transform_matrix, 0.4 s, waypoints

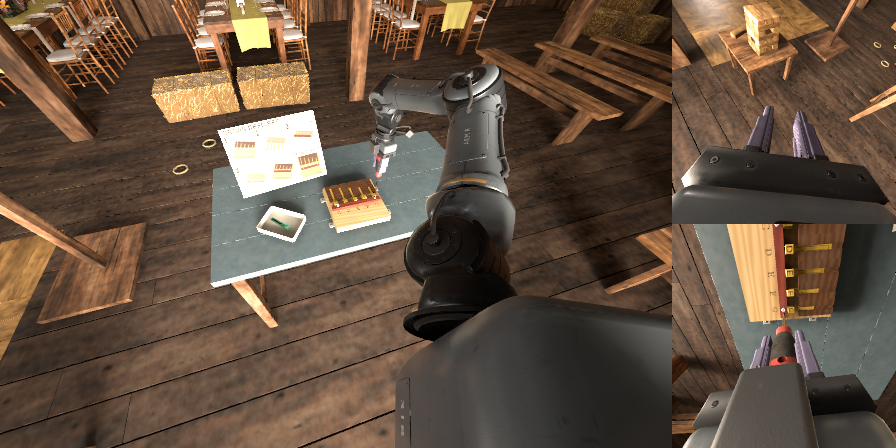R 123 -818 222, 0 0 -100, 53 -85 0, 31. L 391 705 268, 75 -24 -61, -30 -95 0, 30. Head -81 53. Camera 172 -73 821, 10 -59 -80, -99 -16 0
right matrix: 0.845 0.534 0.001 0.123 0.534 -0.845 0.002 -0.818 0.002 -0.001 -1.000 0.222; gripper: 0.031
left matrix: 0.586 -0.298 0.753 0.391 -0.182 -0.954 -0.236 0.705 0.789 0.001 -0.614 0.268; gripper: 0.030
head: -1.411 0.925

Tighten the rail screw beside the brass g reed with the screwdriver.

right matrix: 0.121 0.993 -0.001 0.119 0.993 -0.121 0.002 -0.815 0.002 -0.002 -1.000 0.222; gripper: 0.000
left matrix: 0.586 -0.300 0.753 0.391 -0.183 -0.954 -0.237 0.705 0.789 0.001 -0.614 0.267
